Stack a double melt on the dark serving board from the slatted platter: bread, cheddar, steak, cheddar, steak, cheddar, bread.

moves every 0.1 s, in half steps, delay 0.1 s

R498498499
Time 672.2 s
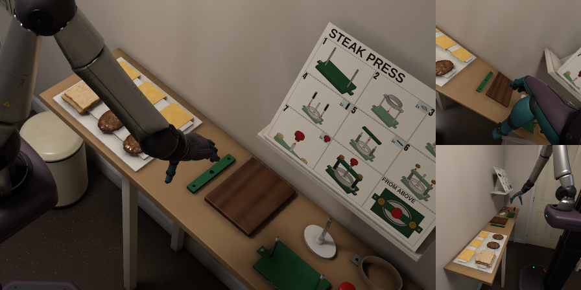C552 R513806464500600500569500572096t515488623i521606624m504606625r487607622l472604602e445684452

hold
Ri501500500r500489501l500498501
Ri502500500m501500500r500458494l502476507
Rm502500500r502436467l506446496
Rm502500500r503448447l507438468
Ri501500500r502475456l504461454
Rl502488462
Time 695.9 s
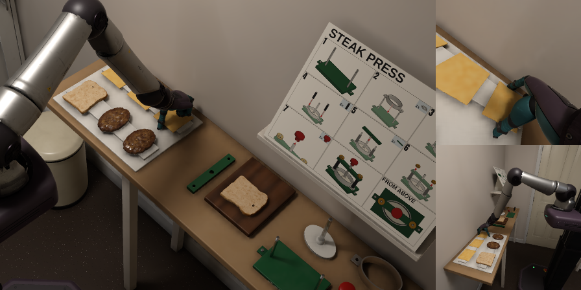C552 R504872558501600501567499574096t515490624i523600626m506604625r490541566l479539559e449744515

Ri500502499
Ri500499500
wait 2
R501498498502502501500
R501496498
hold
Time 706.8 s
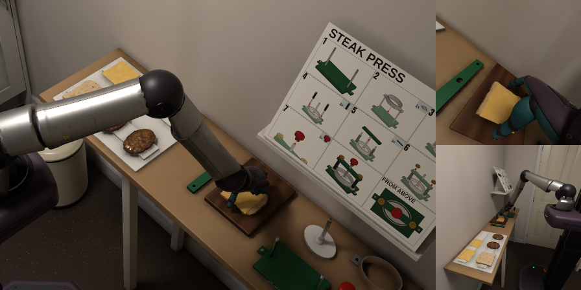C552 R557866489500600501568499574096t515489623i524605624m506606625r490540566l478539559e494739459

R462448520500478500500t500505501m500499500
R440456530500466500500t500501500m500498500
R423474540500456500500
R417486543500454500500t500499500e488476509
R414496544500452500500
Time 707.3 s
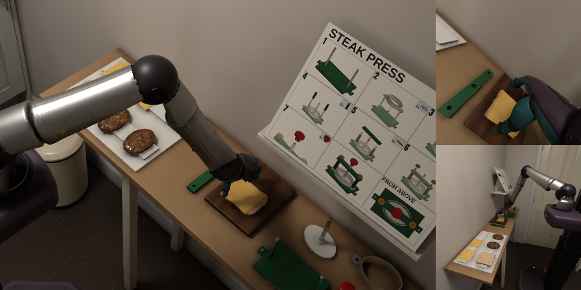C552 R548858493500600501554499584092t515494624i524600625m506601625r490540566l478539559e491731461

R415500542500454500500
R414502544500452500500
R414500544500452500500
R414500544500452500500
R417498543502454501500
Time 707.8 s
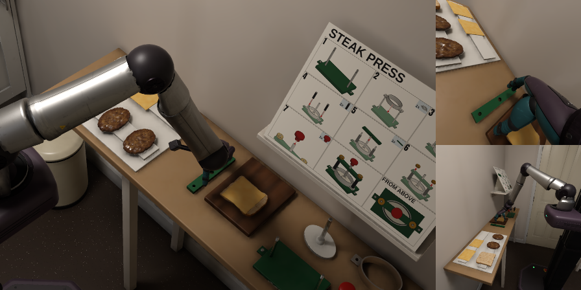C552 R530858503501600501520499598092t515493624i524600625m506600625r490540566l478539559e488728465

R417500543502454501500
R417500543500454500500e485498531
R415502542499452502500e484498532
R414500544499452502500
R414500544500452500500
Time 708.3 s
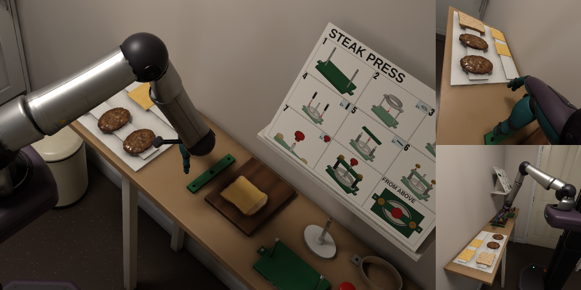C552 R512858513500600501485499599092t515493624i524600625m506600625r490540566l478539559e485727471

R414500544500454500500
R415500542500454500500
R417500543500454500500
R417504543500454500500
R419508542500454500500e475514545
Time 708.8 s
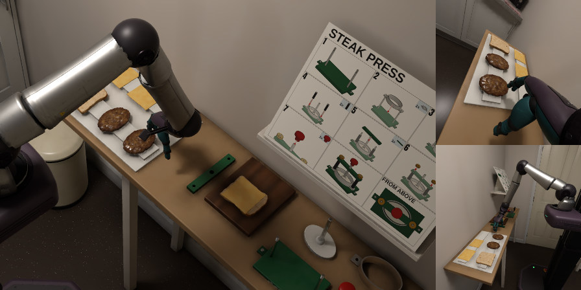C552 R494858523500600501451499587092t515493624i524600625m506600625r490540566l478539559e480727481

R430520534499456502500
R447528525499462502500
R469524515502476501500
hold
hold
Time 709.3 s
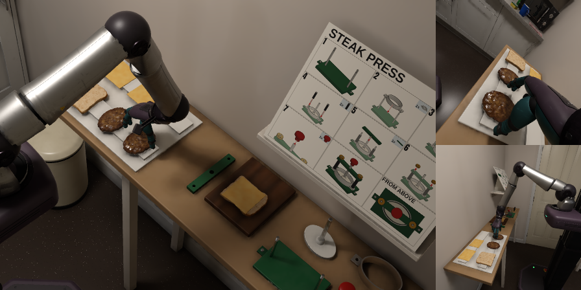C552 R480863531499600501427499568092t515493624i524600625m506600625r490540566l478539559e475732490

R499498497500500500500
hold
hold
R503514499
R504528500500498500500
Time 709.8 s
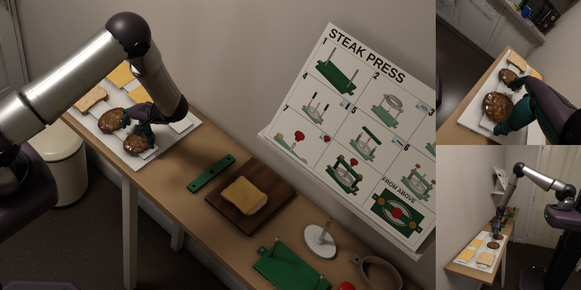C552 R480863531499600501427499568092t515493624i524600625m506600625r490540566l478539559e475732490

R503538499
R500534500
R498522499
hold
hold
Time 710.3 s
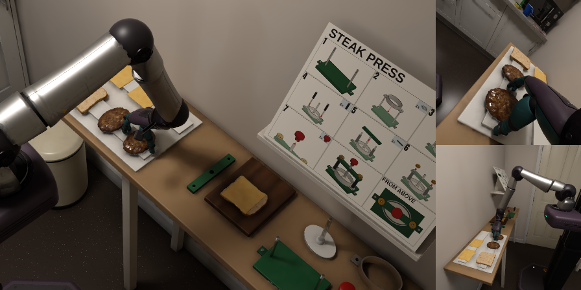C552 R480869531499600500426499567092t515493624i524600625m506600625r490540566l478539559e477738492

R499500497t500507500i500493500m500494500
Rt500513500i500487500m500488500
Rt500512500i500488500m500488500
Rt500511500i500490500m500488500
Rt500505500i499497500m500498500r500500499
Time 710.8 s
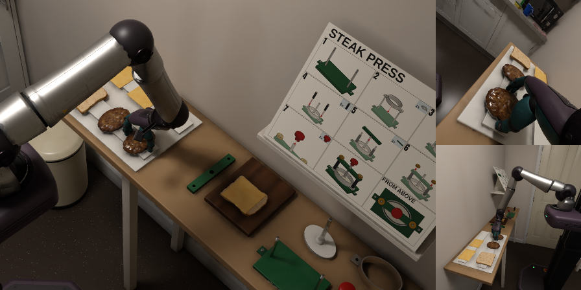C552 R480870531499600501426499567072t515503624i524589625m506591625r490540566l478539559e477738492

Rt500505500i499497500m500498500r500500498l501500498
Rt500505500r500500497
R499496497r500500497l501500497
R501492498
R501484498t500505500i500497500m500498500l500501499
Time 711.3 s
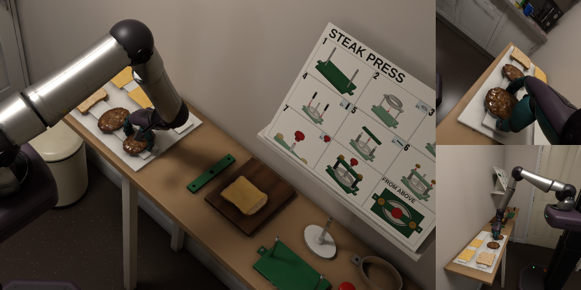C552 R480870531499600501426499567067t515506624i523587625m506588625r490540563l479539557e477738492

R500476500
R498466499r500501499
R498460499i500497500m500498500
R499458497
R499460497
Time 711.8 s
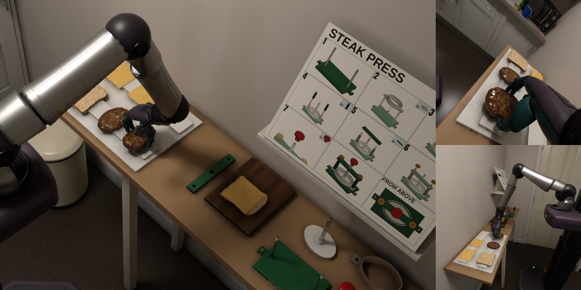C552 R480863531499600501426499567066t515506624i524586625m506587625r490541562l479540556e475732491

R499472497t500505500m500498500
R499484497
Ri500497500
Rm500498500
hold
hold
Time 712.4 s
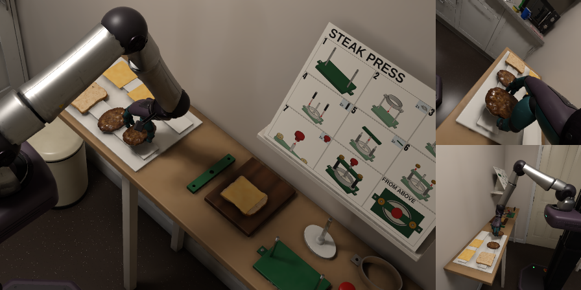C552 R480859531499600501426499567064t515507624i524586625m506587625r490541562l479540556e474729491

hold
hold
R502500497m500498500
hold
hold
R499498497i500497500
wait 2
R515488490500512500500t501505500e510492483
R531480481500524500500
R554478468500536500500
